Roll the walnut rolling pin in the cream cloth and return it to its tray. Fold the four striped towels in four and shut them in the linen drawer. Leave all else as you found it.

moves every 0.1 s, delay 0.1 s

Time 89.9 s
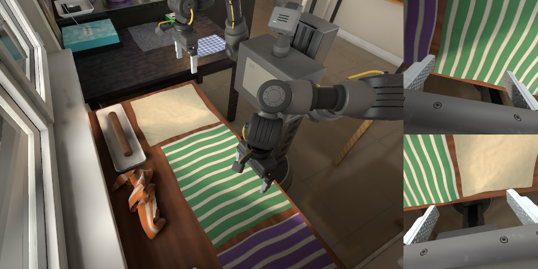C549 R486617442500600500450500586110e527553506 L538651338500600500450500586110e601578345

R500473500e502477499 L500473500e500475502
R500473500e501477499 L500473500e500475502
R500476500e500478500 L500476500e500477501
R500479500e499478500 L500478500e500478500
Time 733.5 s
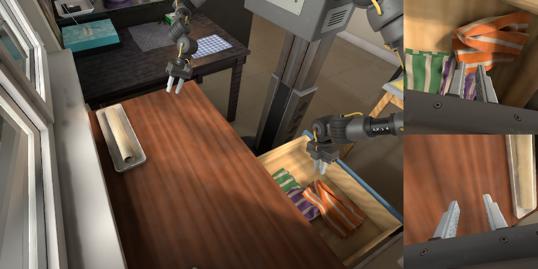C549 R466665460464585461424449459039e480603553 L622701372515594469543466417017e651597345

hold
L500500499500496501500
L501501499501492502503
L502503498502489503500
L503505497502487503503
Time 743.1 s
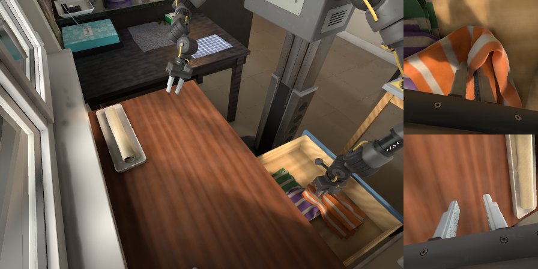C549 R465665460464585461424449459039e480603553 L630730361500600500599500515007e658603356

L500499500
L499499500500500500495
hold
hold
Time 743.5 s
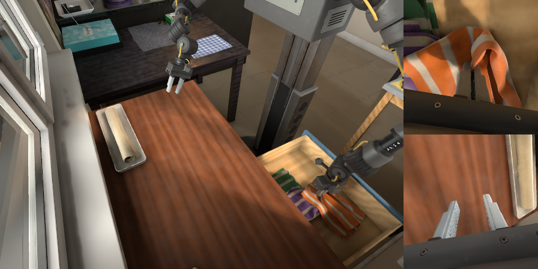C549 R466665460464585461424449459039e480603553 L630730361500600500599500515003e658603356

hold
L501498500
L501493500
L502488501
L504483502
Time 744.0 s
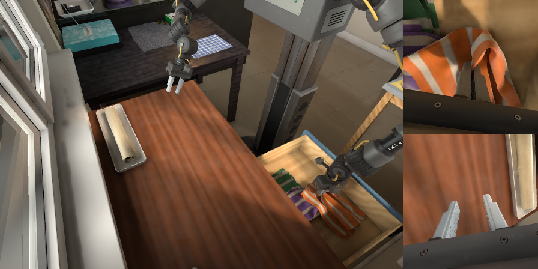C549 R465665460464585461424449459039e480603553 L630728361500600500599500515003e658602355

L506481504
L507481504
L507484505
L505490503
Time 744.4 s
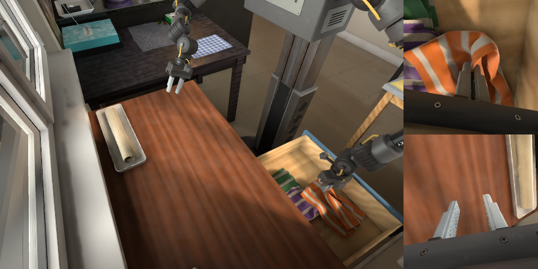C549 R466665460464585461424449459039e480603553 L632721362500600500599500515003e662596352

L503496501
hold
hold
hold
L501498501499496502500
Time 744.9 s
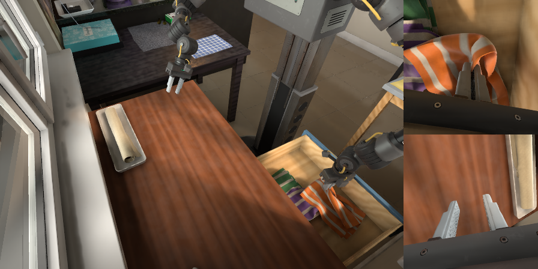C549 R465665460464585461424449459039e480603553 L634719363500600500599500515003e663594351

L502496501499492504500
L503493501498489505500
L504492502498487506500
L505490503498485507500
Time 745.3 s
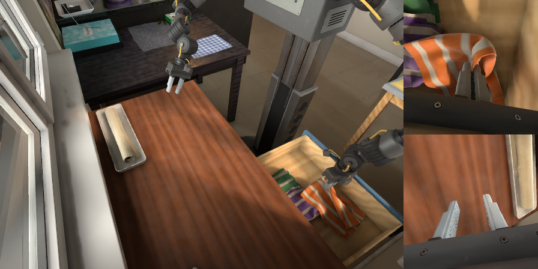C549 R465665460464585461424449459039e480603553 L634718363496600498597504524003e666592352

L507490502498485507500
L507491502497485507500
L507493502497485507500
L506496503496486507500
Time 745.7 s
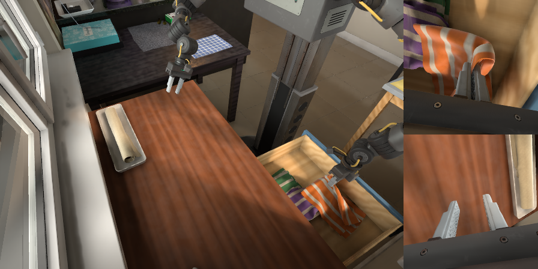C549 R465665460464585461424449459039e480603553 L637714364487599493588515545002e671588354

L507497503496487506500
L508498503495488506500
L508498501494488506500
L509499502494487507500
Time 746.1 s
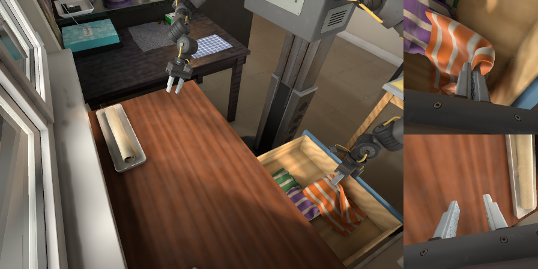C549 R465665460464585461424449459039e480603553 L640712365481597484577525559002e676587358

L509498501494488506500
L508499502495488506500
L506499501495489505500
L505500501496491505500
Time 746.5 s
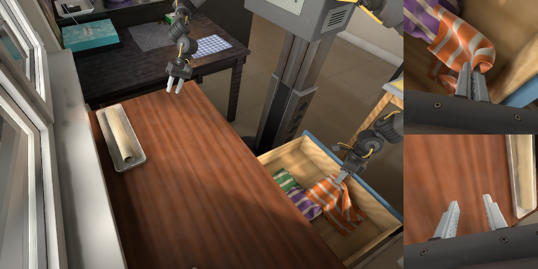C549 R466665460464585461424449459039e480603553 L643712366476594474564535569002e680589366

L504500501497493504500
L501500500498495502500
hold
hold
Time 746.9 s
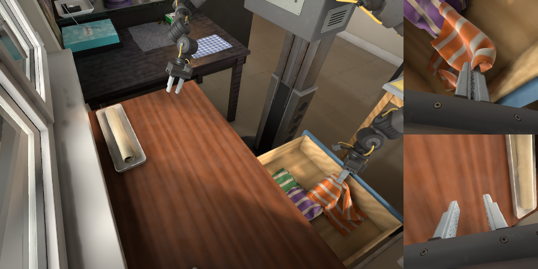C549 R466665460464585461424449459039e480603553 L644712366475591468556540572002e682591371

hold
L500501502502502499500
L500502504503504497500
L500504506505505495500
L500506508506506494500
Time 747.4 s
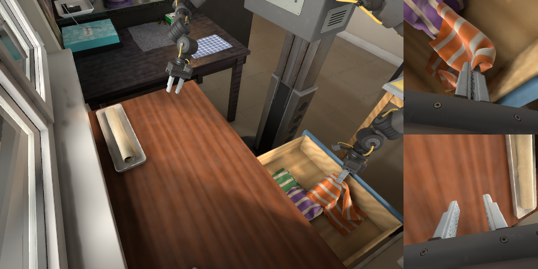C549 R466665460464585461424449459039e480603553 L644712366476592470558538572002e682591370

L500507509507507493500
L500508510508507493500
L499509510508507493500
L500509509507507493500
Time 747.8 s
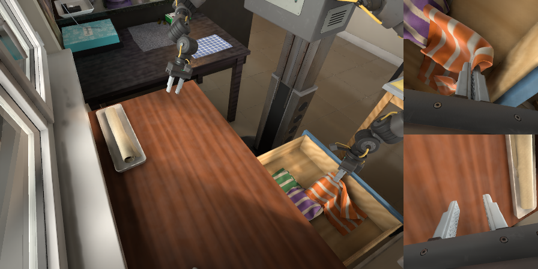C549 R465665460464585461424449459039e480603553 L644715369481596479566528569002e679591366

L500509508507507493500
L500510506506506493500
L500511506506506493500
L500511506506506493500
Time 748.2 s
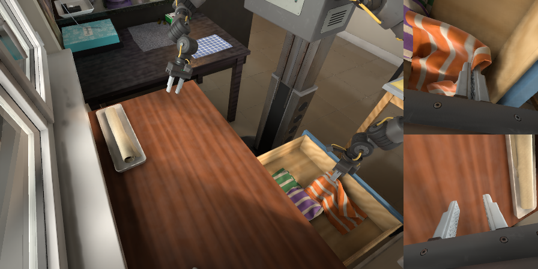C549 R466665460464585461424449459039e480603553 L644719373490599491576514564002e675593363

L500508505506506493500
L500506504505505494510
L500503502503503496506
hold
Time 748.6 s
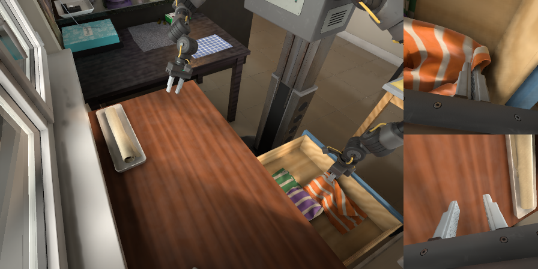C549 R466665460464585461424449459039e480603553 L644723375498600499581502558002e671596361

hold
L500500500500500500509
hold
hold
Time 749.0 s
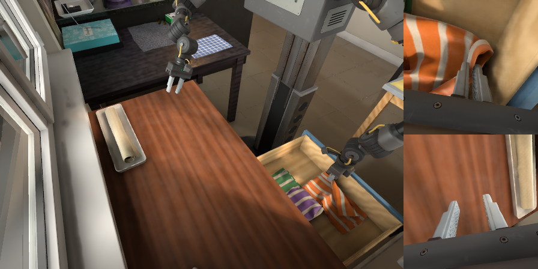C549 R466665460464585461424449459039e480603553 L644723375500600500582500558007e671596361

hold
L500500500500500500504
hold
L500499500
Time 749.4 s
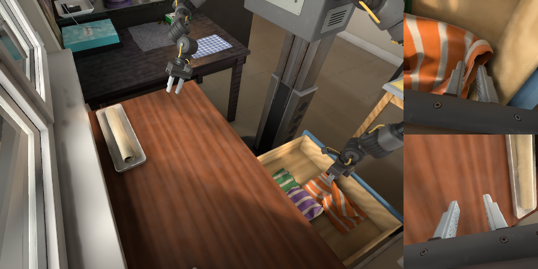C549 R465665460464585461424449459039e480603553 L644723375500600500582500558020e671596361

L499492500
L499485498
L498477495
L497473493
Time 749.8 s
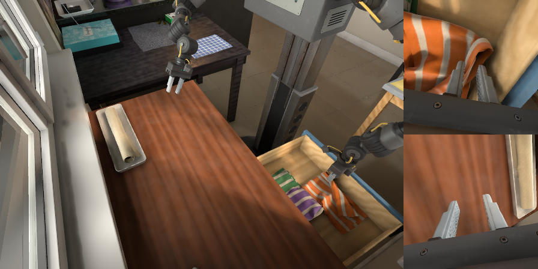C549 R466665460464585461424449459039e480603553 L644719375500600500582500558020e671594359

L496472486
L497474480
L498480474
L499485474
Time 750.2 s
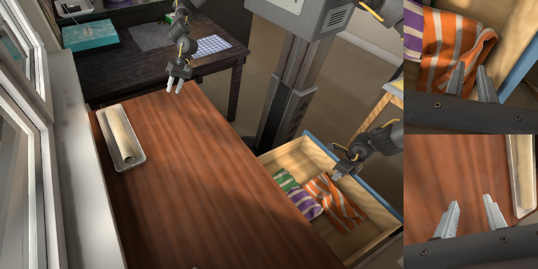C549 R465665460464585461424449459039e480603553 L643708368500600500582500558020e672585352

L499492482
hold
hold
hold
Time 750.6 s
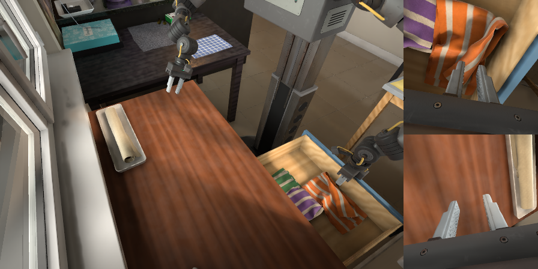C549 R465665459464585461424449459039e480603553 L642705362500600500582500558020e670579347

L500502498500504500503
L500504495500508500504
L501507490500511500500
L502509486500512500500
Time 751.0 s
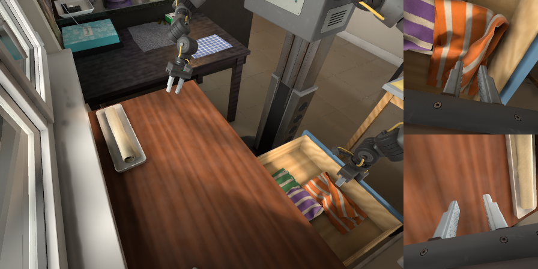C549 R465665460464585461424449459039e480603553 L642706361500600500586500552024e670580347

L502512482500514500500
L502514481500516500505
L502515478500517500500
L502516477500516500500
